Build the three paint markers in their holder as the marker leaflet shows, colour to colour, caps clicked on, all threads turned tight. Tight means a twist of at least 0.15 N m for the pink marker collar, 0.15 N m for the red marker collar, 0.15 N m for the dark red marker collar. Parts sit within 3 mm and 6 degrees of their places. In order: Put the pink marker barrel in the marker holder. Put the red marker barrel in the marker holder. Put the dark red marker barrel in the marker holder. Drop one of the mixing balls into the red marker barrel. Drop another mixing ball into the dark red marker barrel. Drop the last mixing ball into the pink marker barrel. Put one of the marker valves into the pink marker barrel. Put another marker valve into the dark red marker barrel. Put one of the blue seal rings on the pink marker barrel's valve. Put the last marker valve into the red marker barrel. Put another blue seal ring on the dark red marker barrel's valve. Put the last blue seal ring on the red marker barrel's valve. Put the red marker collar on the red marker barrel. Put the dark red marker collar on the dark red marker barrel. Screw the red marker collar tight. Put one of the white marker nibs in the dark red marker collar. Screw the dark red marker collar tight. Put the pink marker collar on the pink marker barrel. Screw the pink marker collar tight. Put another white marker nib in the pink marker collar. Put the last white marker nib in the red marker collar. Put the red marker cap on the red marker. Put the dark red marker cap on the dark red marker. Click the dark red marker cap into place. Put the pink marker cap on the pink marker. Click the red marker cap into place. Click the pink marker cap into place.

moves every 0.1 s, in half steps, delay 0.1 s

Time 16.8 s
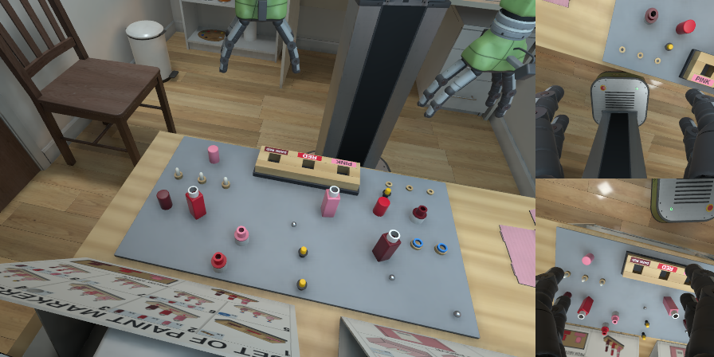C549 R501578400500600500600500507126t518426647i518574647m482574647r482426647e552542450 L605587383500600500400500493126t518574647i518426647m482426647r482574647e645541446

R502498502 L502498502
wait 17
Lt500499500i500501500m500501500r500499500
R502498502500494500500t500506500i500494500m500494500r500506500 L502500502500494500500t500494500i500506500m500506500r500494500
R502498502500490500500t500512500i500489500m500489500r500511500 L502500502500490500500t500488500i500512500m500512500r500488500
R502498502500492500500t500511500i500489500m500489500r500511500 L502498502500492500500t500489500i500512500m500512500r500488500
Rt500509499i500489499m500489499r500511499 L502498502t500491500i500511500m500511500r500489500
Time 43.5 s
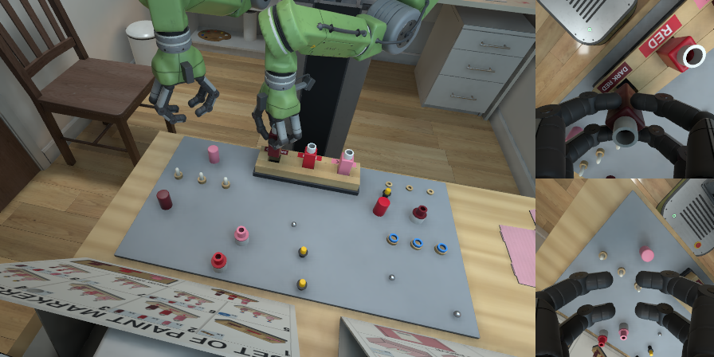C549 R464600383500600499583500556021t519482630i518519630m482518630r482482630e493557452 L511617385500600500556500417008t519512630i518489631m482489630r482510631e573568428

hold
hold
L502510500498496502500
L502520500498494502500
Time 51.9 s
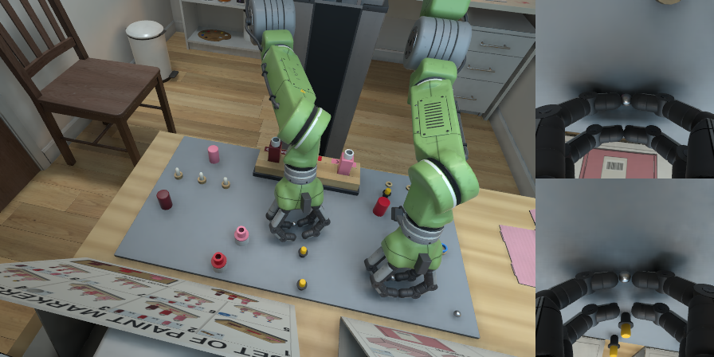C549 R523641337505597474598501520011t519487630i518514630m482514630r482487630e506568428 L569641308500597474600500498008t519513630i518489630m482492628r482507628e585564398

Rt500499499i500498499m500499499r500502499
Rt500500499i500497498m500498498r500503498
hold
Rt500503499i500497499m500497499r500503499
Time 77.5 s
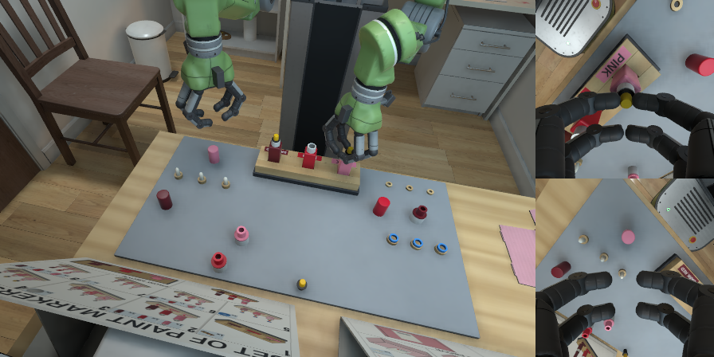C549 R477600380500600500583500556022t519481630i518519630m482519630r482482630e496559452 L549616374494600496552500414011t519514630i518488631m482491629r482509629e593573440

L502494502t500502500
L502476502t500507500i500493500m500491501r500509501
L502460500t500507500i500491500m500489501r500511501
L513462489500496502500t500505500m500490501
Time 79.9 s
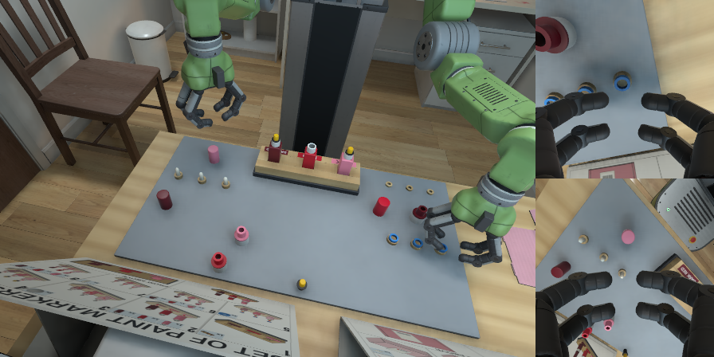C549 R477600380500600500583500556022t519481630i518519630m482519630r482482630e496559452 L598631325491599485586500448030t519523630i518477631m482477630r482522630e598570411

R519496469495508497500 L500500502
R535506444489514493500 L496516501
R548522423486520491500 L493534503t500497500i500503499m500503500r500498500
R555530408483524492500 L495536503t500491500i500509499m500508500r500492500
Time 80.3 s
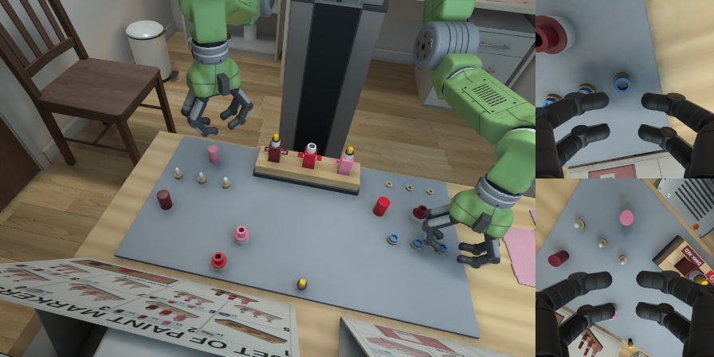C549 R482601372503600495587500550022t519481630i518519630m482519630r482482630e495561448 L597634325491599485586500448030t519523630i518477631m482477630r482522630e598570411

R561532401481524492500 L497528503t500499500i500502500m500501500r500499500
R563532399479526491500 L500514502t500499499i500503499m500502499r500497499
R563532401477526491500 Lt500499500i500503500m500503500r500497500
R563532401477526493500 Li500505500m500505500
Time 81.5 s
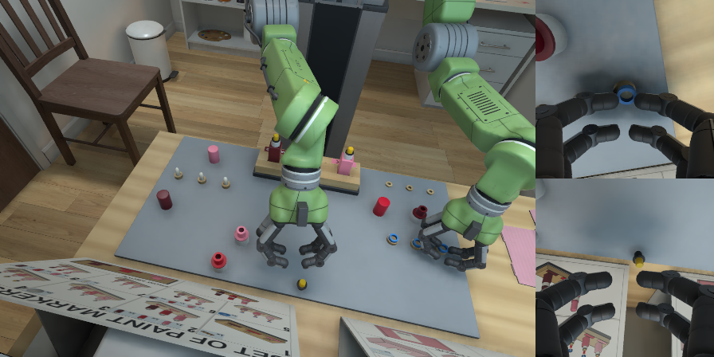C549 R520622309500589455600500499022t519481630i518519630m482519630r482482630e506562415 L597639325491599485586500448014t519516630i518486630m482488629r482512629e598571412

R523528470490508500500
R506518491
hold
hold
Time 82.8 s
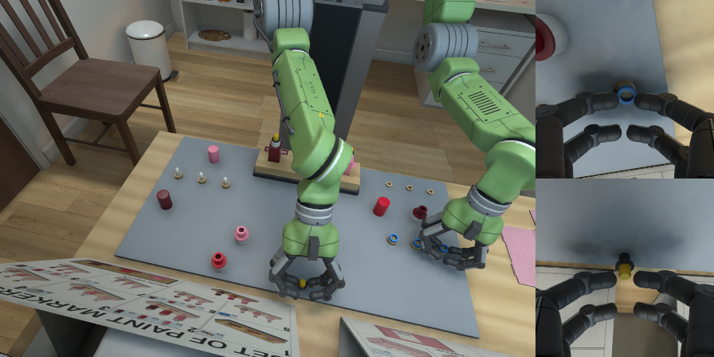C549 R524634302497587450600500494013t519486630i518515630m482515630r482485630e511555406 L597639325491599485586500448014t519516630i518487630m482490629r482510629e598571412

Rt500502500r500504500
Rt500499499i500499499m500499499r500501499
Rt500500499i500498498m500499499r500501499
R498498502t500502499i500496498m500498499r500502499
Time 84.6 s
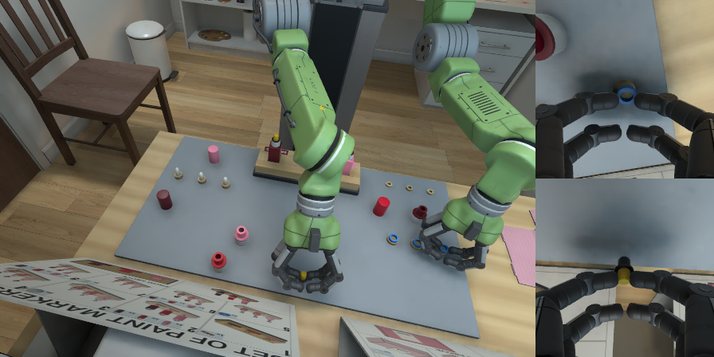C549 R524630306496587450600500492009t519487630i518512630m482509629r482490629e510560412 L597639325491599485586500448014t519516630i518487630m482490629r482510629e598571412

R510454619500512500500
R511452625500512500500
R511452625500514502500
R511454625502514500500
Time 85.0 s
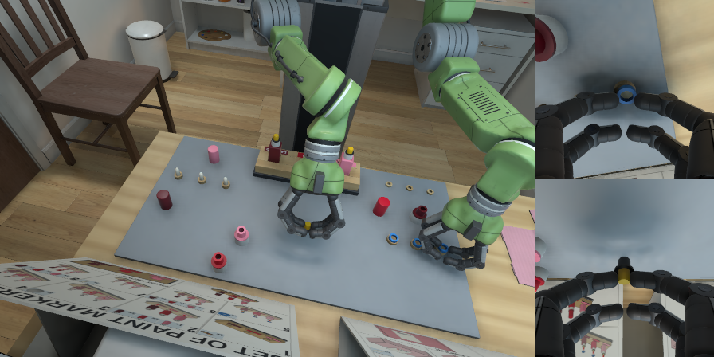C549 R526621329493586450599500485009t519487630i518512630m482509629r482490629e508571434 L597638325491599485586500448014t519516630i518487630m482490629r482510629e598571411

R511454625502514500500
R509454625502514500500
R511454625500514500500
R509458615500512500500
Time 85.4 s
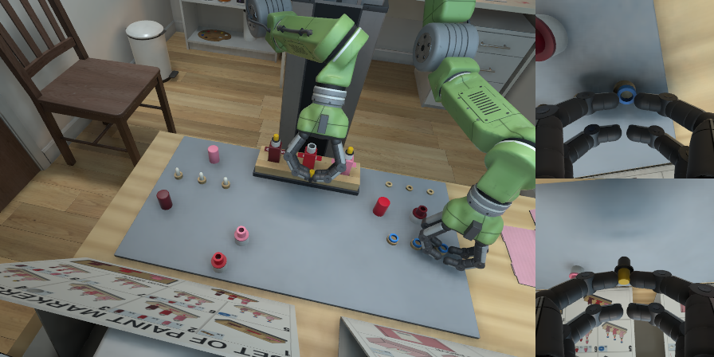C549 R528612355488586451597500475009t519487630i518512630m482509629r482490629e504574454 L597639325491599485586500448014t519516630i518487630m482490629r482510629e598571411

R509468596502510502500
R504490564
R503508533502504500500
R499512514
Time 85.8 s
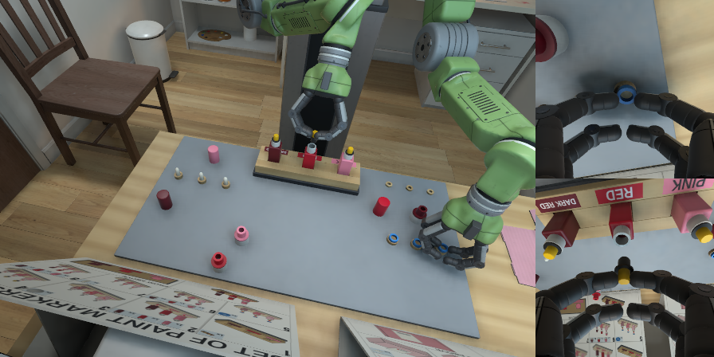C549 R530605374484586452595500469009t519487630i518512630m482509629r482490629e498574465 L597638325491599485586500448013t519516630i518487630m482490629r482510629e598571411

R501506506
hold
R500500502
R500502502
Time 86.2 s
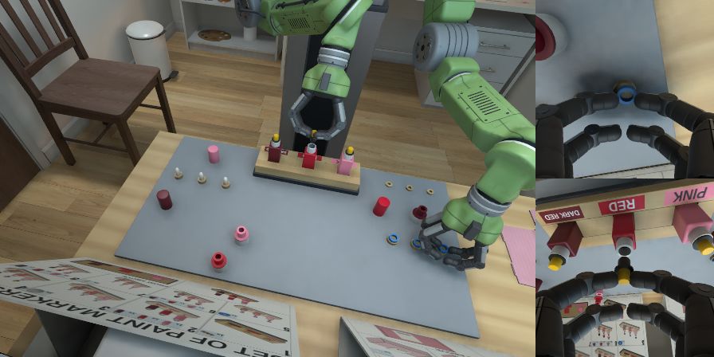C549 R530607376484586452595500468009t519487630i518512630m482509629r482490629e498574466 L597638325491599485586500448013t519516630i518487630m482490629r482510629e598571411

R500510500
R502518500502502500500
R502522500
R502518502
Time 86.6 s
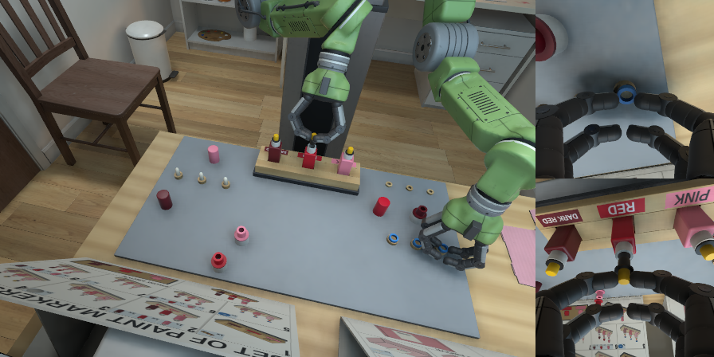C549 R530609376483587453594501467009t519487630i518512630m482509629r482490629e498574466 L597638325491599485586500448013t519516630i518487630m482490629r482510629e598571411

R500512502
hold
hold
hold
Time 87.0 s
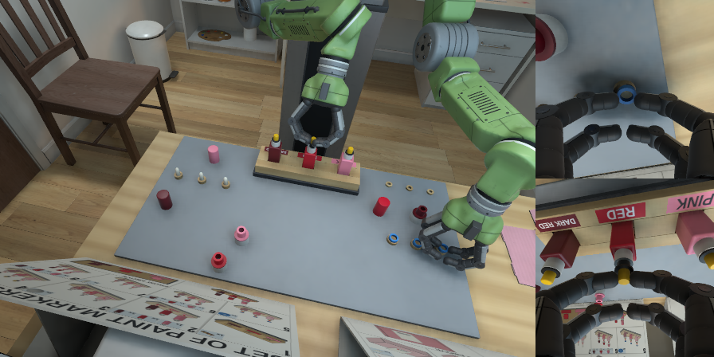C549 R530612376483587453594501467009t519487630i518512630m482509629r482490629e498575466 L597638325491599485586500448013t519516630i518487630m482490629r482510629e598571411

hold
hold
R500500500
hold
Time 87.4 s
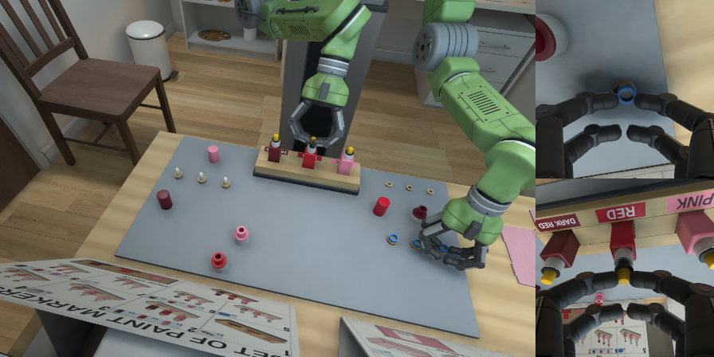C549 R530612376483587453594501467009t519487630i518512630m482509629r482490629e498575466 L597638325491599485586500448013t519516630i518487630m482490629r482510629e598571411

hold
hold
hold
R500506502
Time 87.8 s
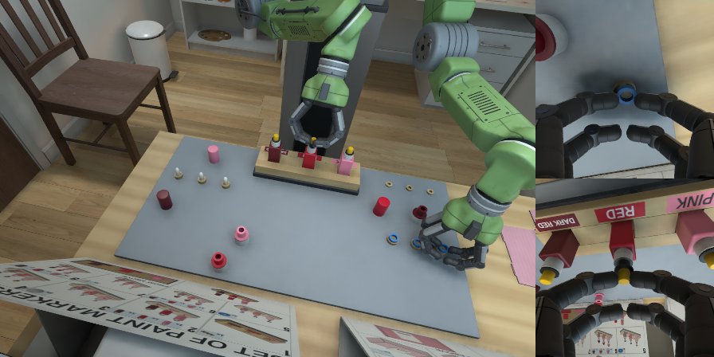C549 R531612375483587453594501467009t519487630i518512630m482509629r482490629e498575466 L597638325491599485586500448013t519516630i518487630m482490629r482510629e598571411

R500512502i500498499 L500498502
R500512502t500501500i500499500 L500486502
R500508502t500499500i500501500m500501500r500499500 L495472505
Rt500498500i500501500m500502500r500498500 L479462522500504502500
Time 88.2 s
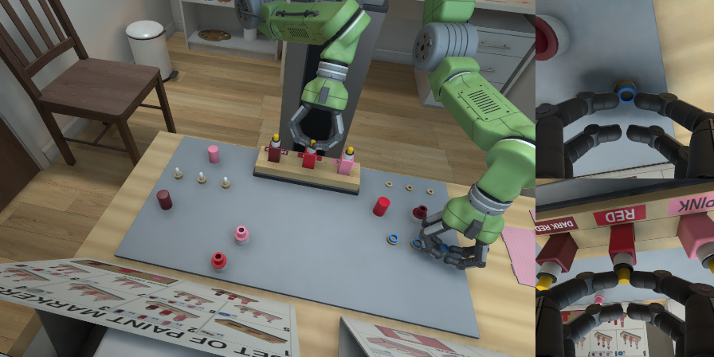C549 R531614375483587453594501467009t519487631i518512631m482509629r482490629e498575466 L597637325491599485586500448013t519516631i518487631m482490629r482510629e598571411

Rt500497500i500502500m500503500r500497500 L457462544500508500500
Rt500497500i500503500m500503500r500497500 L437456564500512500500
R498496502i500503500 L421452577500514500500
R498482502t500492501i500509501m500508501r500492501 L413450585500516502500
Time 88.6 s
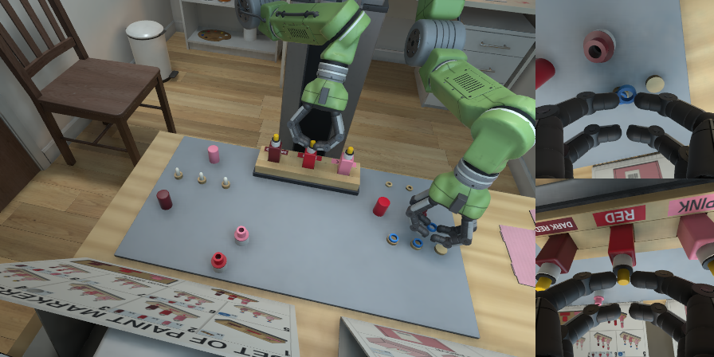C549 R531614375483587454594501467013t519485630i518514630m482512629r482488629e497575466 L588629335490598485582500443013t519516631i518487631m482490629r482510629e596573419

R496468501498498500500t500492500i500509500m500510501r500491501 L411448587500516502500
R481468504502492498500t500494500i500507500r500492501 L411448587502516502500
R458476505509484498500t500498500i500503500 L411450585502516500500
R424480508517472498500 L411450585502516500500
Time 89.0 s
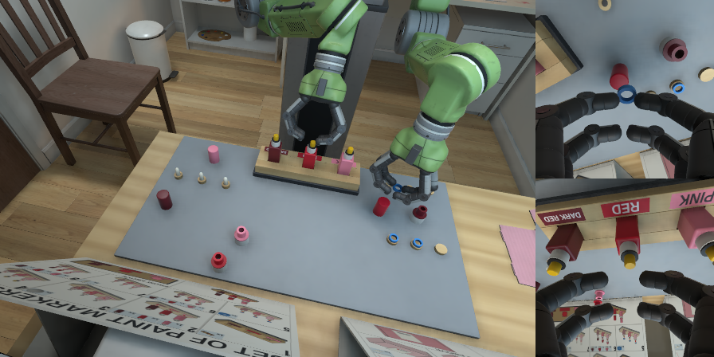C549 R528609376486588454596500471030t519477630i518523630m482521630r482479630e497574467 L570618352488598486576500435013t519516631i518487631m482490629r482510629e593574433

R397478512521460497500t500501500 L413450585502516502500
R380476512525454497500 L421456579502514502500
R378476514527452500500 L434466567502512500500
R377476511528452502500 L455486543502510500500
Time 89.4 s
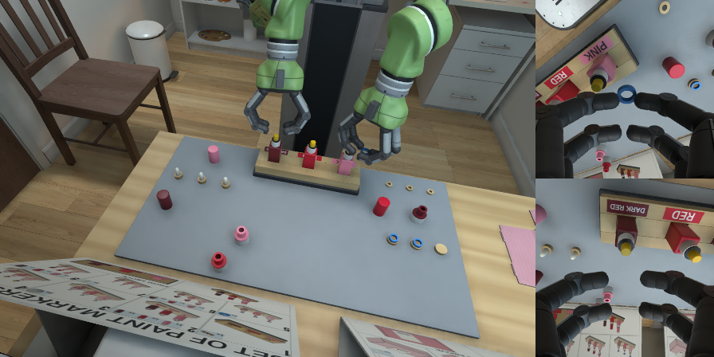C549 R507605378499594466600500499029t519478630i518523631m482522630r482478630e497572471 L553609369487598487569500427013t519516631i518487631m482490629r482510629e594573441

R377478511529452507500e502464443 L477506521e500502502
R377478509529452508500 L490512508502502502500
R381478510528452510500
R389480512526454512500
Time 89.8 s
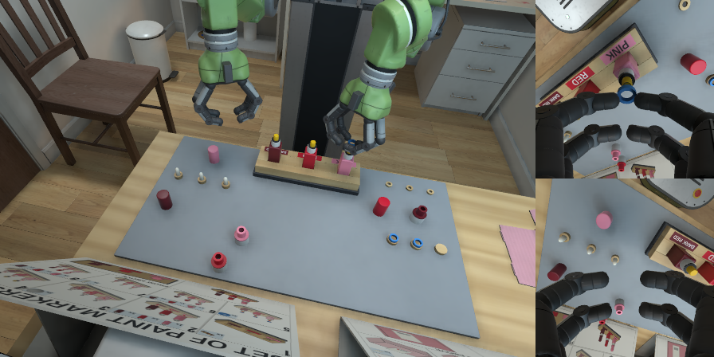C549 R482600381505599486595500533029t519478630i518523631m482522630r482478630e498566461 L548609373486598488566500425013t519516631i518487631m482490629r482510629e594573442

R403484511522460513500
R435498508514474509500
R466512505509486506500
R489512504503494505500
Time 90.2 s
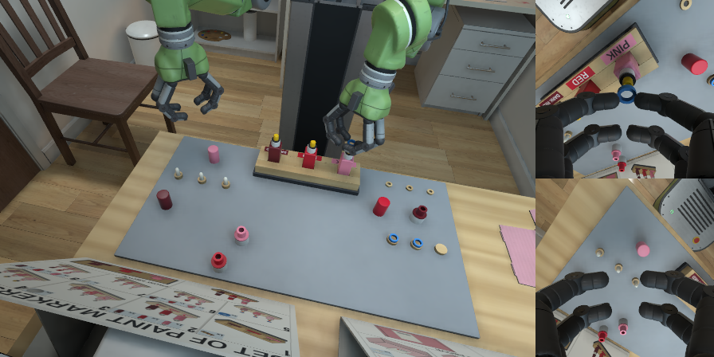C549 R465599383502600499584499554029t519478630i518523631m482522630r482478630e494558452 L548609373486598488566501425013t519516631i518487631m482490629r482510629e595573442

R498504502
hold
hold
hold
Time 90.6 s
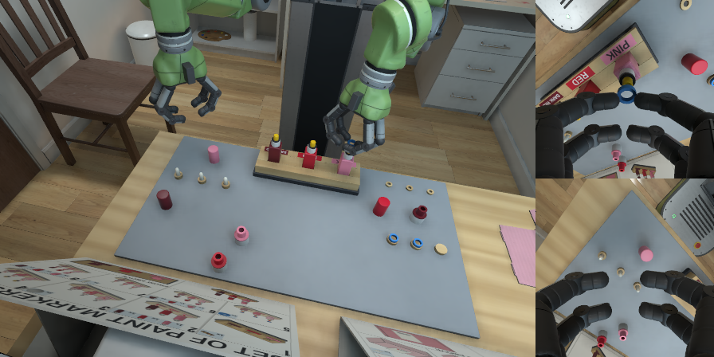C549 R464600383500600500583500555029t519478630i518523631m482522630r482478630e493558451 L548609373486598488566501425013t519516631i518487631m482490629r482510629e595573442

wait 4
L503506503
L505514503498500500500
L503518503
L502516502
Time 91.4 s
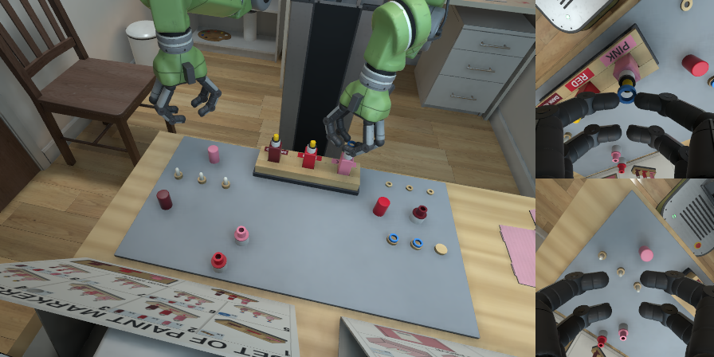C549 R464600383500600500583500555029t519478630i518523631m482522630r482478630e493558451 L549611373486598488566500425013t519516631i518487631m482490629r482510629e595573443

L500510502
hold
hold
hold
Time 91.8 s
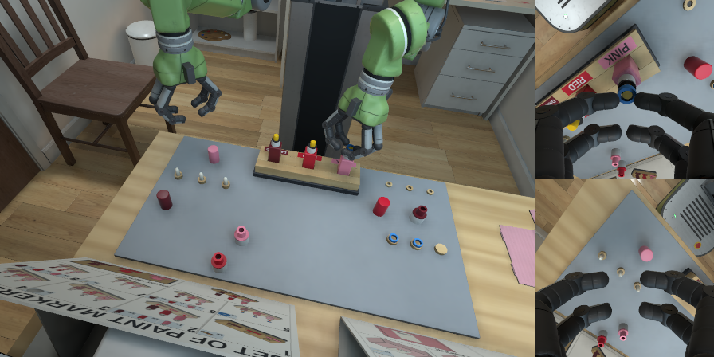C549 R464600383500600500583500555029t519478630i518523631m482522630r482478630e493558451 L549613373486598488566500425013t519516631i518487631m482490629r482510629e595574444

L502506500t500499500i500502499
L502514500t500501500i500501500
L502512502i500499500m500499500r500501500
Lt500502500i500498500m500498500r500502500
L502498502t500503500i500496500m500497500r500503500
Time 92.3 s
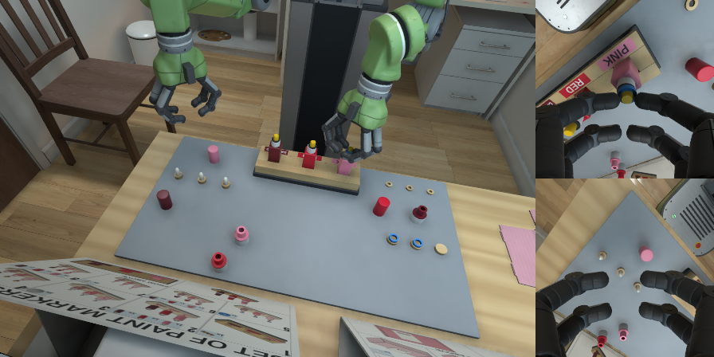C549 R464600383500600500583500555029t519478630i518523631m482522630r482478630e493558451 L549615373486598488566500425014t519517631i518487631m482490629r482510629e596574444

L502494502t500501500i500497500m500495501r500505501
L502476502t500506500i500492500m500490501r500510501
L502460500t500504500i500493500m500490501r500510501
L506460491500498498500
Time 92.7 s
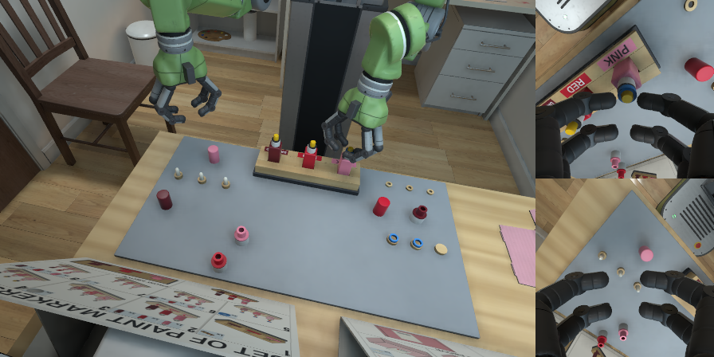C549 R464600383500600500583500555029t519478630i518523631m482522630r482478630e493558451 L549613373486598488566500425021t519520631i518483631m482484630r482515630e596574444

L513472476500496498500
L527498451500494500500
R502500500 L543522428500492500500
L552542413500490500500
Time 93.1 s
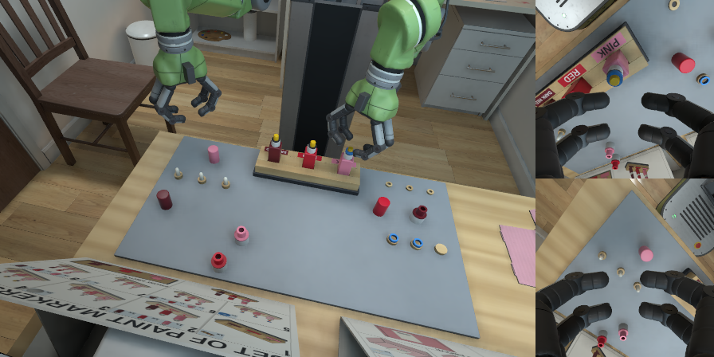C549 R464600383500600500583500555029t519478630i518523631m482522630r482478630e493558451 L551608368487598487568500426030t519523631i518477631m482477630r482522630e593573440

L555550408500488500500
L556552404500488500500
L558552404500488500500
L555552408498488498500
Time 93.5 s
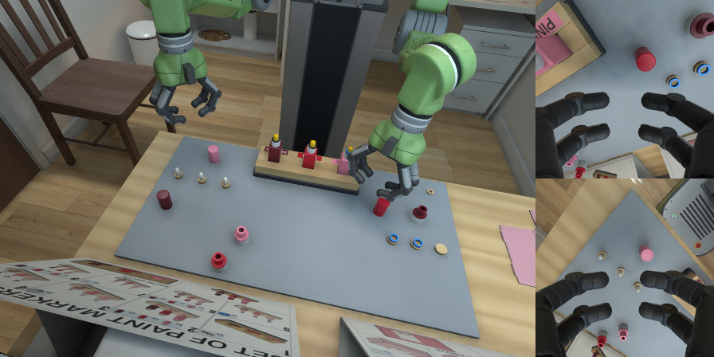C549 R464600383500600500583500555029t519478630i518523631m482522630r482478630e493558451 L562618349488598488573501432030t519523631i518477631m482477630r482523630e591573429

L549550417498490498500
L535544442498492500500
L520536467
L507522489
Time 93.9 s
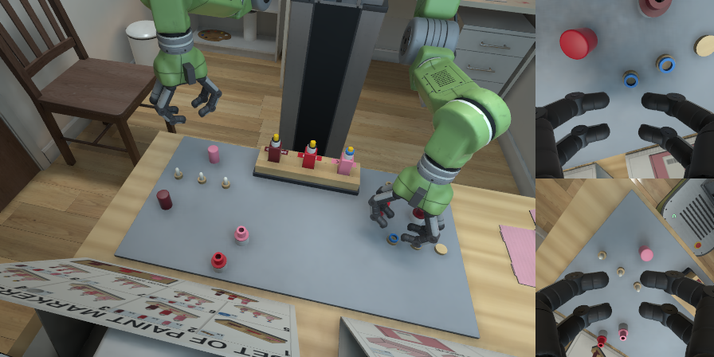C549 R464600383500600500583500555029t519478630i518523631m482522630r482478630e493558451 L572628332489599488578501437030t519523631i518477631m482477630r482523630e591571416

hold
hold
hold
hold
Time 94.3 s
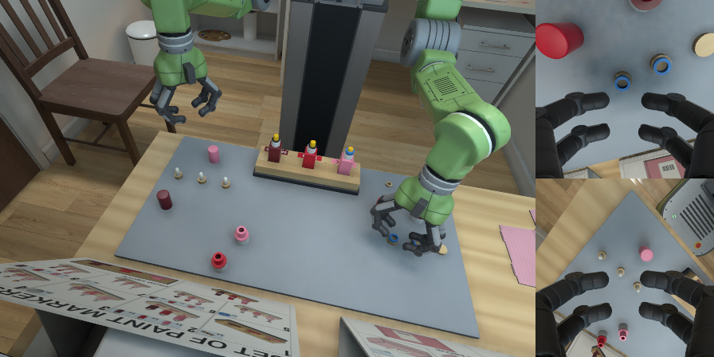C549 R464600383500600500583500555029t519478630i518523631m482522630r482478630e493558451 L573631331489599487578500437030t519523631i518477631m482477630r482523630e591571415

L500504502
L497520503498500500500
L495534505t499495500i500503500m500503500r500497500
L497536505t499493500i500508500m500508500r500492500
